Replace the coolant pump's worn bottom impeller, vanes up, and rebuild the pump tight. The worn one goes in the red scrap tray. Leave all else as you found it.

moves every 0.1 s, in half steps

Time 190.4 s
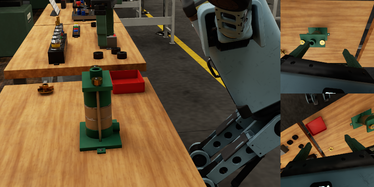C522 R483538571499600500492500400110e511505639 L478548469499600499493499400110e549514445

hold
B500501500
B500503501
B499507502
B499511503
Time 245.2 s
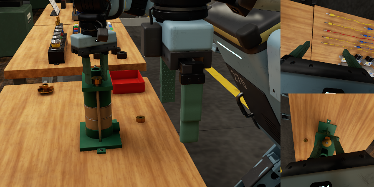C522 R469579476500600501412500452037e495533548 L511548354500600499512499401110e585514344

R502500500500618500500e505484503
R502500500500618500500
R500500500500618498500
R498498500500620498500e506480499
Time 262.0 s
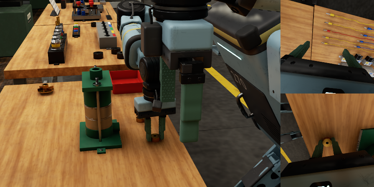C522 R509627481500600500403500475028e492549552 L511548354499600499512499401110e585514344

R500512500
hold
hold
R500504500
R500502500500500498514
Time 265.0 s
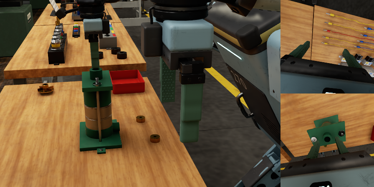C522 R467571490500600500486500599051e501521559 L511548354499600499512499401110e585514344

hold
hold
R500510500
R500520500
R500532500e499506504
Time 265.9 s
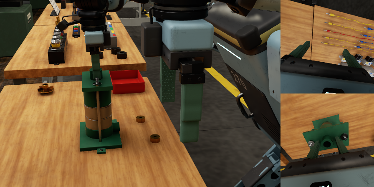C522 R467580490500600500486500599051e500524560 L511548354499600499512499401110e585514344

R500504500
hold
hold
R500500500500500500475
hold
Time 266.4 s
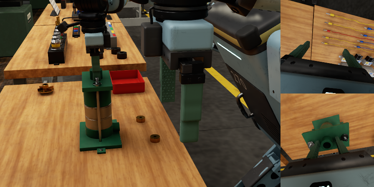C522 R467581490500600500486500599050e500524560 L511548354499600499512499401110e585514344

hold
hold
R500498500
R500490500
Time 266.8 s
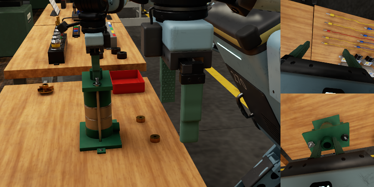C522 R467581490500600500486500599036e500524560 L511548354499600499512499401110e585514344

R500476500
R500456500
R500446500
R500440500
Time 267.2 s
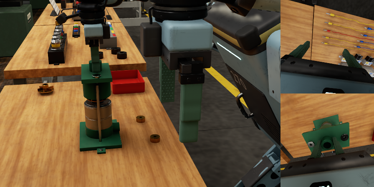C522 R467573490501600500486500599036e501521559 L511548354499600499512499401110e585514344

R504440499
R518454500
R536472502
R558484496
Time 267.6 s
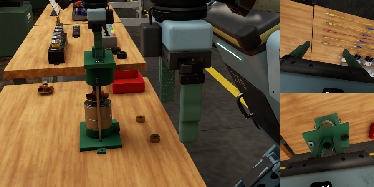C522 R471564490500600500486500599036e503517560 L511548354500600499512499401110e585514344

R568494488e512480509
R569510474e507484495
R560526458e498494479
R549546443e489504459
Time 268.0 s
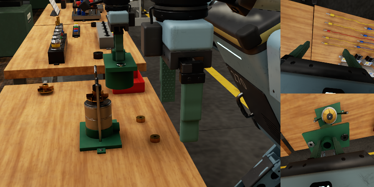C522 R486567484500600500486500599036e504514559 L511548354500600499512499401110e585514344

R537562434e482512443
R526572428e478522432
R514576427e479528426
R506578428
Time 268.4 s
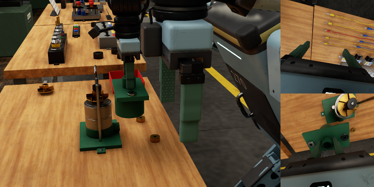C522 R491583469500600500486500599036e500519545 L511548354500600499512499401110e585514344

R501578431
R498576436
R496572446
R495558466
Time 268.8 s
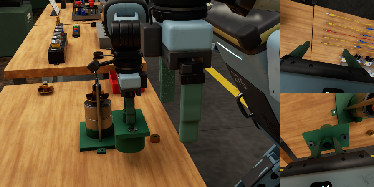C522 R491600455500600500486500599036e497528530 L511548354500600499512499401110e585514344

R496544483
R497528495
R500518500
R500512500
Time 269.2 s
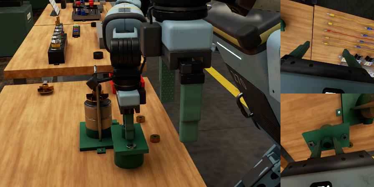C522 R490608453500600500486500599036e496533527 L511548354500600499512499401110e585514344

R500510500
hold
hold
hold
R498498500
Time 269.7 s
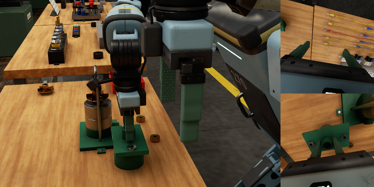C522 R490609453500600500486500599036e496533527 L511548354499600499512499401110e585514344

hold
hold
hold
R500496500
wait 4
R500500500500500500516
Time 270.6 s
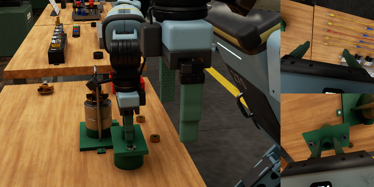C522 R490609453500600500486500599036e496533527 L511548354499600499512499401110e585514344

hold
hold
hold
R502496500
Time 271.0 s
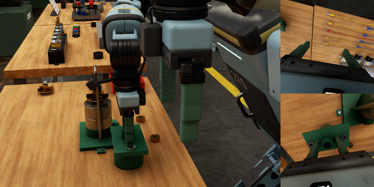C522 R490608453500600500486500599052e496533527 L511548354499600499512499401110e585514344

R502488500
R499468504500510500500
R494444509500530500500
R479426522502554500497
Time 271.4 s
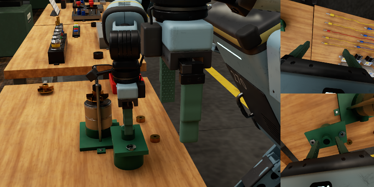C522 R490601454500600500496500600052e497529528 L511548354500600499512499401110e585514344

R458420542502576500500
R442426561500588500492
R430436575500596498500
R428450585500598498497
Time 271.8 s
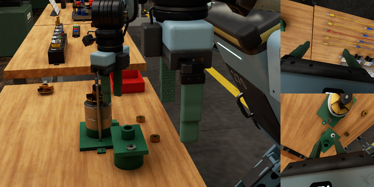C522 R478585466500600500557500582041e499520540 L511548354499600499512499401110e585514344

R429464591502596500500e515472561
R440478587502586500500e517476555
R460490577502570500500
R485502558500554500500
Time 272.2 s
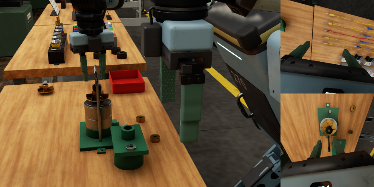C522 R466580485500600500595500531038e503515552 L511548354499600499512499401110e585514344

R505510534500536500500
R513510517502520500500
R507504506502508500500
R502500500500502500500
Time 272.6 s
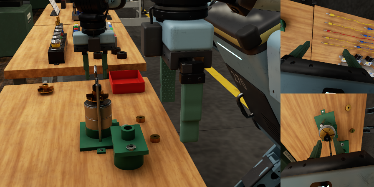C522 R467581490500600500599500512038e504514557 L511548354499600499512499401110e585514344

hold
hold
hold
hold
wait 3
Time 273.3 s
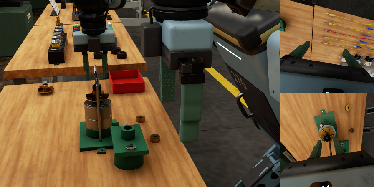C522 R467581490500600500599500512038e504514557 L511548354499600499512499401110e585514344

R500510498500506500500
R500520498500512498500
R500528498500512498500
R498532498500510500500
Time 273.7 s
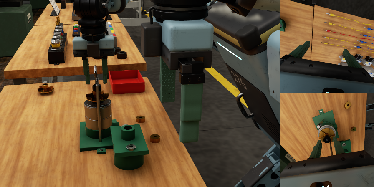C522 R467586490500600500600500505038e503515556 L511548354499600499512499401110e585514344

R500528500
R500520500
R500510500
R500504500
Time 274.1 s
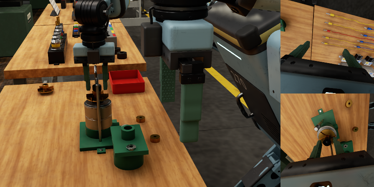C522 R467590490500600500600500504038e502517556 L511548354499600499512499401110e585514344

hold
hold
R500500500500450500478
R500500500500400500500
R500500500498384500500e492522510
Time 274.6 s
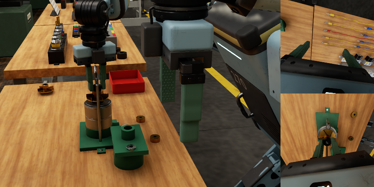C522 R467590490500600500587499549025e501520557 L511548354499600499512499401110e585514344

R498500500498382502500
R498500500500380502500
R498500500500382502500
R498500500498382502500e493518505
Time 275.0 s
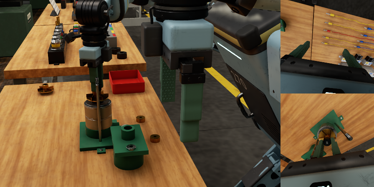C522 R468590490500600501516499599024e499525559 L511548354499600499512499401110e585514344

R496500499498382502500
R497500497498382502500
R497498497498384500500
R497498495496382499500e497514505
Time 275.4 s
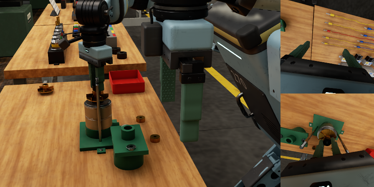C522 R467590490500600501433499574024e498529560 L511548354499600499512499401110e585514344

R497498495496382501500
R497498495496382501500
R499498496496382499500
R499498494496382499500e496516501
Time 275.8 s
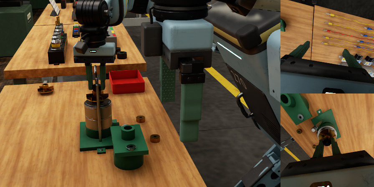C522 R467590490500600501400500495024e497533561 L511548354499600499512499401110e585514344

R499498494496380499500
R499498494498380500500
R501498494498382500500e498512502
R501498494496382499500
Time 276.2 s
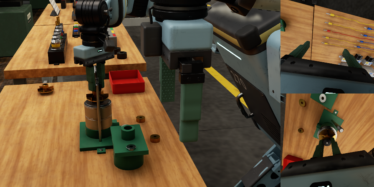C522 R467590490500600501442500419024e496536561 L511548354500600499512499401110e585514344

R501498494498380500500
R501498496498382500500e498508500
R503498497498382500500
R503498497498382500500
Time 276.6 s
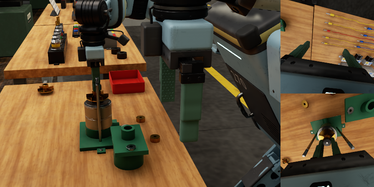C522 R467590490500600501528501404024e496538561 L511548354499600499512499401110e585514344

R503498497498390500500
R502498498498430500500
R502498498498476500500
hold
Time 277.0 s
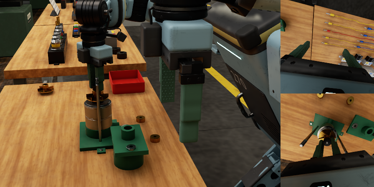C522 R467590490500600501564501424024e495541561 L511548354500600499512499401110e585514344

hold
R502498498498550498510e502490500
R502498498498600498509
R500498500500618500500
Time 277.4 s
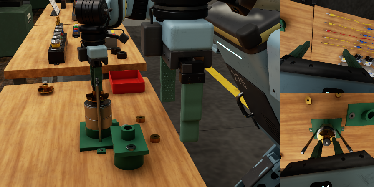C522 R467589490500600500522500402033e495539561 L511548354499600499512499401110e585514344

R500502502500618500500e503488503
R500500500500618500500
R500500500500620500500
R500498498500618500500e504484501
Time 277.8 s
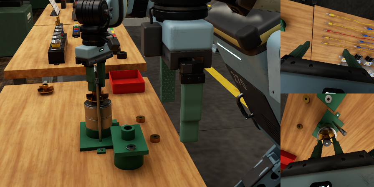C522 R467589490500600500437500422033e496537561 L511548354499600499512499401110e585514344

R500500500500618498500
R500500500500616498500
R500502500500616500500e504484499
R500500500500618500500
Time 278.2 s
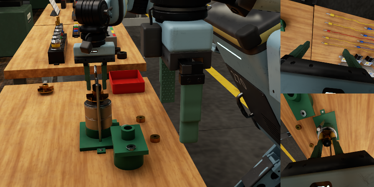C522 R467589490500600500400500500033e497533561 L511548354500600499512499401110e585514344

R500500500500618500500
R500500500502618498500e505480495
R500500500502618498500
R500498500500618500500
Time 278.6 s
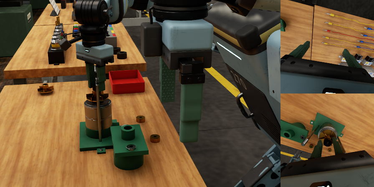C522 R467589490500600500437500578033e498529560 L511548354499600499512499401110e585514344

R500500500500618500500
R500500500502618500500e507478495
R500500500502620498500
R500500500500618498500
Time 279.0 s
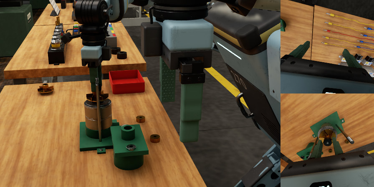C522 R467589490500600500523500597033e499525559 L511548354499600499512499401110e585514344

R500502500500618500500e508478493
R500500500502616500500
R500500500502618500500
R500500500500618500500
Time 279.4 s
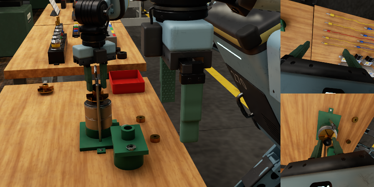C522 R467590490500600500590500544033e501521557 L511548354499600499512499401110e585514344

R500500500500602500487e510476492
R500498500500518500500
R500500500500430500500
R500500500498390500492
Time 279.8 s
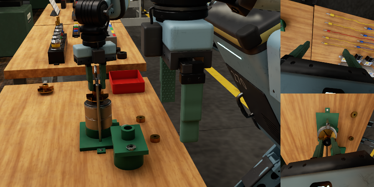C522 R467589490500600500587500549024e501520557 L511548354499600499512499401110e585514344

R498498500498382500500e492522508
R498498500500382500500
R498498500500382502504
R498498500498382502500
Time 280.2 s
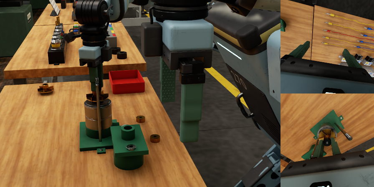C522 R467589490500600501516499599024e499525559 L511548354499600499512499401110e585514344

R498498498498380502500e495516505
R497498497498382502500
R497498497498384502500
R497498497498384500500
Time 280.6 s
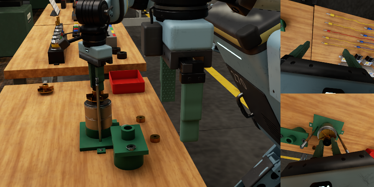C522 R467589490500600501433499574024e498529560 L511548354499600499512499401110e585514344

R499498496496382499500e497514505
R499498496496382499500
R499498496496382499500
R499498496496382499500
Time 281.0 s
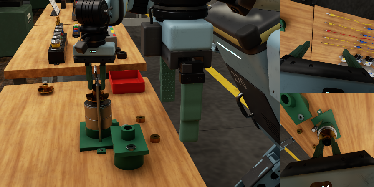C522 R467589490500600501400500495024e497533561 L511548354499600499512499401110e585514344

R499498496498382500500e498510502
R499498496498380500500
R501498496498380500500
R501498496496382499500
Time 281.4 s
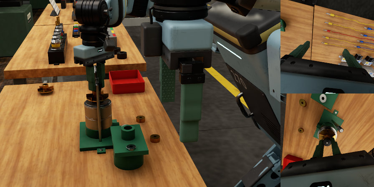C522 R467589490500600501442501418024e496536561 L511548354500600499512499401110e585514344

R501498496496382499500e498512502
R501498496498382500500
R501498496498382502500
R501496496498382502500e498508500
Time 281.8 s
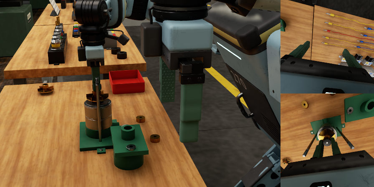C522 R467589490500600501527501404024e495539561 L511548354499600499512499401110e585514344

R500496498498388500500
R500498498498430500500
R500498498498476500500
hold
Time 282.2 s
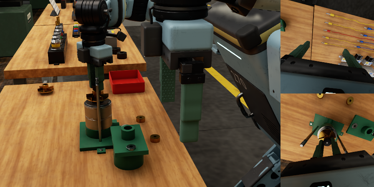C522 R467589490500600501564501423024e495540561 L511548354499600499512499401110e585514344

hold
R500498498498550500510
R500498498498600500509
R502498498500616500500e504482501
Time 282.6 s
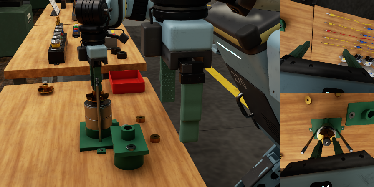C522 R467589490500600500522500402033e495540561 L511548354499600499512499401110e585514344

R502500500500616498500
R500500500500618498500
R500502502500618498500
R500500502500618500500e504484501
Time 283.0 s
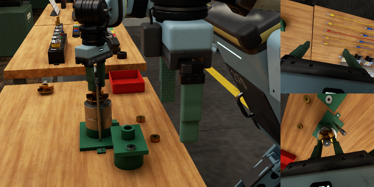C522 R467589490500600500438500422033e496537561 L511548354500600499512499401110e585514344

R500500500500620500500
R500500500500618500500
R500500500502616500500
R500500500502618498500e505478495
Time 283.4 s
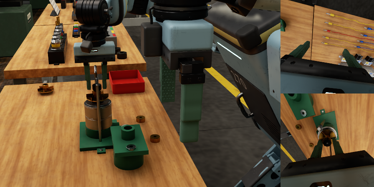C522 R467589490500600500400500500033e497534561 L511548354499600499512499401110e585514344

R500500500500620498500
R500500500500616500500
R500500500502616500500
R500500500502618500500
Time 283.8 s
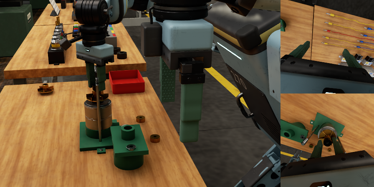C522 R467589490500600500437500578033e498530560 L511548354499600499512499401110e585514344

R500500500500620500500e507476495
R500500500500618500500
R500500500500618500500
R500500500500618498500
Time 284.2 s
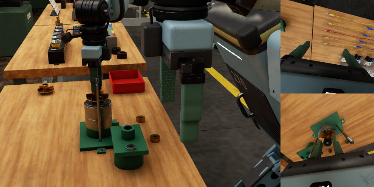C522 R467589490500600500522500598033e499526559 L511548354499600499512499401110e585514344

R500500500500618498500
R500500500502618500500e508474490
R500500500502618500500
R500500500500618498500
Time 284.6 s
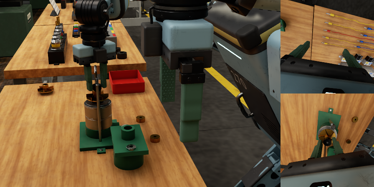C522 R467589490500600500590500544033e501521557 L511548354499600499512499401110e585514344

R500500500500600498487
R500500500500520500500e505490497
R500500500500430502500
R500500500500390500492
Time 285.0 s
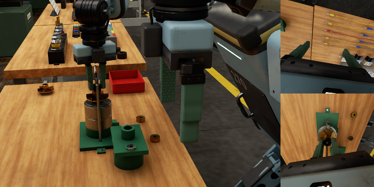C522 R467589490500600500587500549025e501519557 L511548354500600499512499401110e585514344

R498500500498382500500
R498500500498380502500
R498500500500382502500e494518507
R498500498498382502500
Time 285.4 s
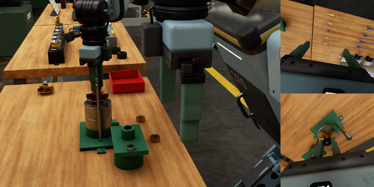C522 R467589490500600501516499599025e499525559 L511548354499600499512499401110e585514344

R498500498498382502500
R498500498498384502500e495516505
R498500498498382502500
R498500498498382500500
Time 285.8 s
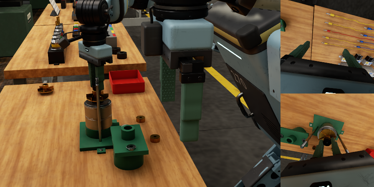C522 R467589490500600501433499574025e498529560 L511548354499600499512499401110e585514344

R499500496498382500500
R499500496496382499500e497512503
R499500496496380499500
R499498496498382500500
